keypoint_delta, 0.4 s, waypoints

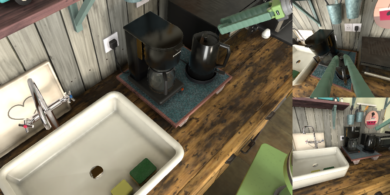R 300 666 865, -73 61 32, 40 0 92, 21. Camera 966, -2 79 61, 100 2 0

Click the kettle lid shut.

R526486490482502452520502543
